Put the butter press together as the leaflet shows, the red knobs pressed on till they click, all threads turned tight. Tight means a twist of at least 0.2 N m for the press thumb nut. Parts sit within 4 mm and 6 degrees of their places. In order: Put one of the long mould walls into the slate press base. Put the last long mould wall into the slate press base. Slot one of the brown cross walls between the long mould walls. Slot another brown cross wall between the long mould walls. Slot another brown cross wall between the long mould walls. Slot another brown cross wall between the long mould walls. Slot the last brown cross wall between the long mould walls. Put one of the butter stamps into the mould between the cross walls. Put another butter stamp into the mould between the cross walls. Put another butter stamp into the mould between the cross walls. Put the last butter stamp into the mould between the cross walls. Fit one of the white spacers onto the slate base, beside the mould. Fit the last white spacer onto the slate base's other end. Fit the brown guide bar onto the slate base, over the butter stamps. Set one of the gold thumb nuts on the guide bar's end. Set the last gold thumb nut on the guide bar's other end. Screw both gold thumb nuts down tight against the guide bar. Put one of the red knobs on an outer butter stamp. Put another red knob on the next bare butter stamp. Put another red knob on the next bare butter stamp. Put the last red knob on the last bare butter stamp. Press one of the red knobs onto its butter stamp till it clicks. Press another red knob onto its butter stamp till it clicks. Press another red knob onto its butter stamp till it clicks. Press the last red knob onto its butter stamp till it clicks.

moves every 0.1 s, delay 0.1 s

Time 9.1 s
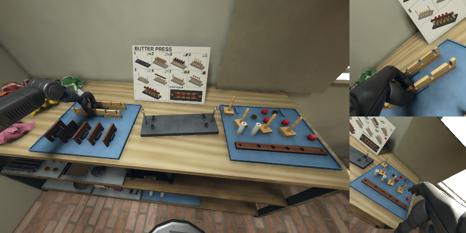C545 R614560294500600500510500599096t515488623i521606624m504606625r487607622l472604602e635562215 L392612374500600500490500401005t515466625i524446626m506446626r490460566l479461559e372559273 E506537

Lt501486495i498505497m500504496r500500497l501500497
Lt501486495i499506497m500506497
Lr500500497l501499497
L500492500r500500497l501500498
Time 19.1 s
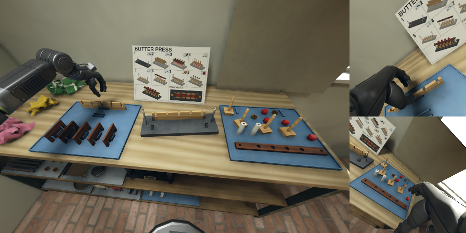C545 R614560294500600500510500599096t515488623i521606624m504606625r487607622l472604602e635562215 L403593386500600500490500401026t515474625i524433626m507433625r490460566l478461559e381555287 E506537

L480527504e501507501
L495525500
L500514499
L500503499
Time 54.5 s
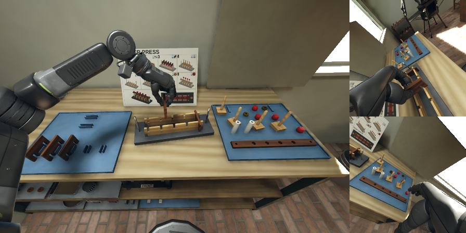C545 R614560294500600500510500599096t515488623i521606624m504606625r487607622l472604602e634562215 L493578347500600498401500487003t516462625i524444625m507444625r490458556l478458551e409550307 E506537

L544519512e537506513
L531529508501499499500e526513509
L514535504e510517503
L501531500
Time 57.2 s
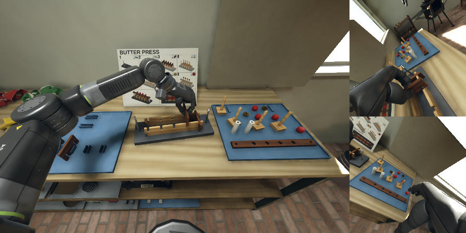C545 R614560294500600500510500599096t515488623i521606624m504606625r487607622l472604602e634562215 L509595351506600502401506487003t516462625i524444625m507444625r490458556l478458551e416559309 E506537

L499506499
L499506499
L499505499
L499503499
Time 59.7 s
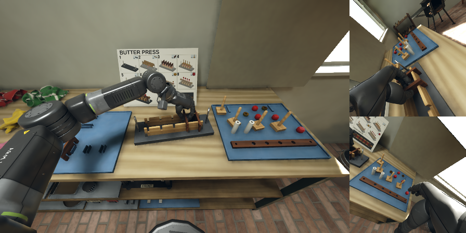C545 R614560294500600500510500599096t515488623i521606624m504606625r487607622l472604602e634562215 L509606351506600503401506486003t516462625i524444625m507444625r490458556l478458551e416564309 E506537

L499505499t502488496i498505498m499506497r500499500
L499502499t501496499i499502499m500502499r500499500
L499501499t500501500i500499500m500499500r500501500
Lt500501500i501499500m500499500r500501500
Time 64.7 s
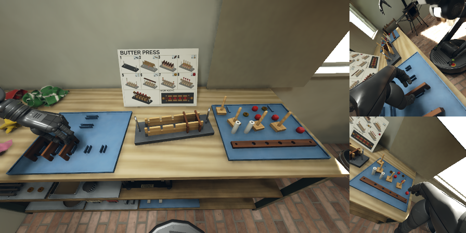C545 R614560294500600500510500599096t515488623i521606624m504606625r487607622l472604602e635562215 L389604322500600500400500498026t515474625i524432625m506433625r490459566l478460559e362555250 E506537

hold
hold
L501511499
L502521499501501500500t500495500i500502500m500503500
L502523500t500493500i500504500m500505500
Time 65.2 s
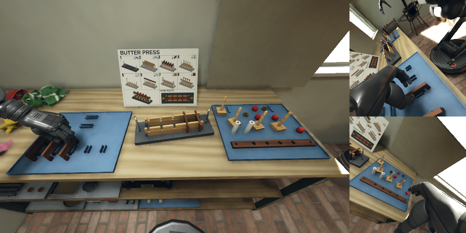C545 R614560294500600500510500599096t515488623i521606624m504606625r487607622l472604602e635562215 L389607322500600500400500499026t515474625i524432625m506433625r490459566l478460559e362556250 E506537

L501515500i500504500m500505500
L500507500t500494500i500505500m500506500
Lt500494500i500505500m500505500
Lt500494500i500505500m500506500
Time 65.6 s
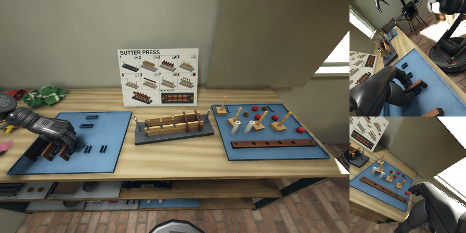C545 R614560294500600500510500599096t515488623i521606624m504606625r487607622l472604602e635562215 L389612322500600500400500499012t515466625i524438625m506440626r490459566l478460559e363556250 E506537

Lt500494500i500505500m500506500
Lt500499499i500505500m500501499
Lt500499499i500505500m500500499
Lt500493498i500501499m500503498
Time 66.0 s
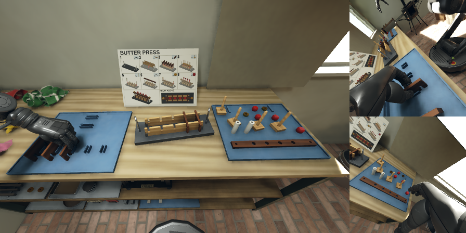C545 R614560294500600500510500599096t515488623i521606624m504606625r487607622l472604602e635562215 L389612322500600501400500499006t515464625i524443626m507443626r490459566l478460559e362556250 E506537

Lt501487497i499502499m499506499r500500499l501500499
Lt502482494i499505497m499508497r500500497l501500497
Lt502482494i498508497m499509496
Lm500510496r500500497
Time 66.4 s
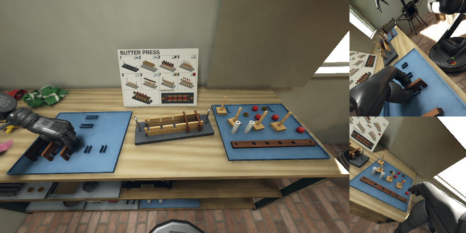C545 R614560294500600500510500599096t515488623i521606624m504606625r487607622l472604602e635562215 L389612322500600501400500499003t515461625i524443625m506443626r490460564l479460557e363556250 E506537

L500493500r500500497l500500498
L501482500l500500498
L502467501r500500497l500500498
L505454501t501483494r500500497l500499498
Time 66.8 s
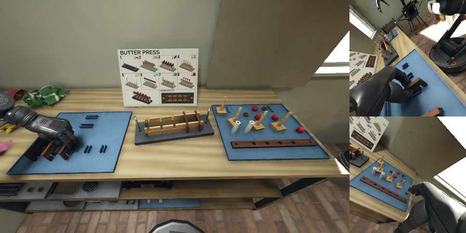C545 R614560294500600500510500599096t515488623i521606624m504606625r487607622l472604602e635562215 L390608322500600501400500499003t515461625i523443625m507444626r491460561l479460555e362556250 E506537

L513448503
L524449506m498509495r499499498l500499498
L534457509e504496520
L543465511499499500500
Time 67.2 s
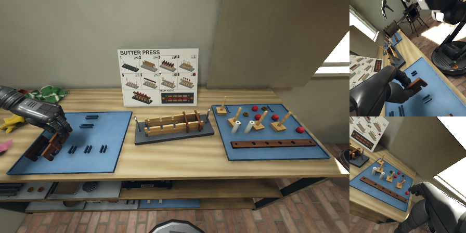C545 R614560294500600500510500599096t515488623i521606624m504606625r487607622l472604602e635562215 L396588324500600501400500499003t515461625i523443625m506444626r490459558l479459552e364555255 E506537

L549474513500498500500r500499499l500499499
L553483514500497500500
L555489514500497500500
L555494514500497499500r500499499
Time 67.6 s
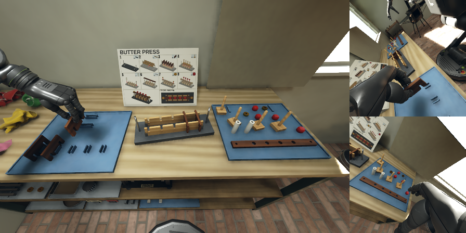C545 R614559294500600500510500599096t515488623i521606624m504606625r487607622l472604602e635562215 L413578328500600500400500497003t515461625i523443625m506444625r490458557l478458552e366554262 E506537

L555497514500497499500
L555499514e517498530
L555499513501498500500
L555499513501498500500
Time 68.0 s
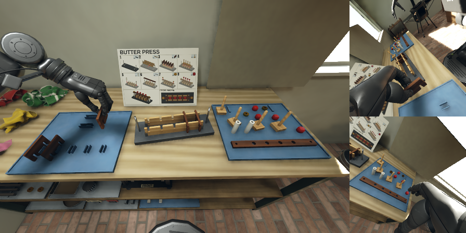C545 R614559294500600500510500599096t515488623i521606624m504606625r487607622l472604602e635562215 L439577335500600500400500493003t515461625i523443625m506444625r490458556l478458551e375553278 E506537

L555500514500498499500
L555500514500498499500
L555500514501497500500e531496531
L555500513501497500500t500483494e533494530
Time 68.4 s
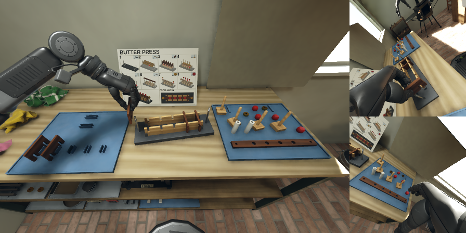C545 R614560294500600500510500599096t515488623i521606624m504606625r487607622l472604602e635562215 L459577340500600500400500490003t515461625i523443625m506444625r490458556l478458551e384554289 E506537

L554501513e535495528
L553504513500498499500e537498526
L550510513501497499500e537500523
L545520511
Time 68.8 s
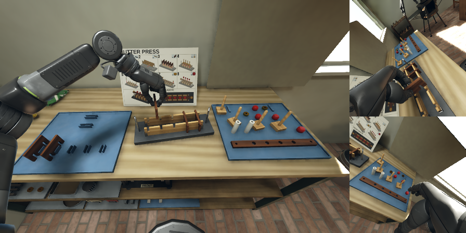C545 R614560294500600500510500599096t515488623i521606624m504606625r487607622l472604602e634562215 L485579346500600500401500487003t515461625i523443625m506444625r490458556l478458551e402552303 E506537

L532529507
L515535503
L502531500
L497518499
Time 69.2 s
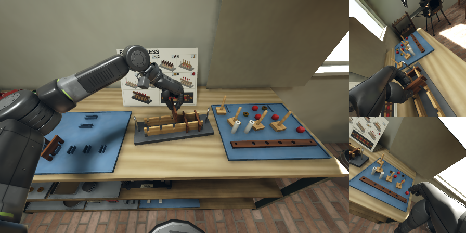C545 R614560294500600500510500599096t515488623i521606624m504606625r487607622l472604602e634562215 L496589349500600500401500485003t515461625i523443625m506444625r490458556l478458551e408556306 E506537

hold
hold
hold
L499499500
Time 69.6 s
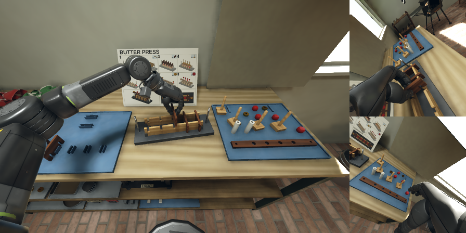C545 R614560294500600500510500599096t515488623i521606624m504606625r487607622l472604602e634562215 L496594349500600500401500485003t515461625i523443625m506444625r490458556l478458551e408558306 E506537

hold
hold
Lt499484494m500509495
hold
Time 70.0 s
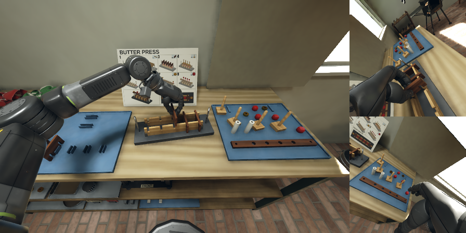C545 R614560294500600500510500599096t515488623i521606624m504606625r487607622l472604602e634562215 L496594349500600500401500485003t515461625i523443625m506444625r490458556l478458551e408559306 E506537

L499499499
hold
hold
L498499499
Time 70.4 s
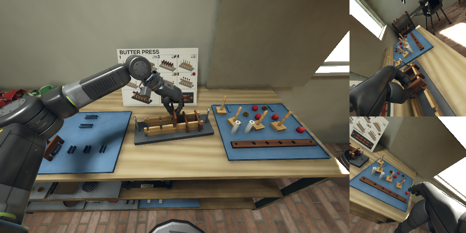C545 R614560294500600500510500599096t515488623i521606624m504606625r487607622l472604602e634562215 L496594349500600500401500485003t514462625i523443625m506444625r490458556l478458551e408559306 E506537

L498499498
L498499498
hold
Li499506498
hold
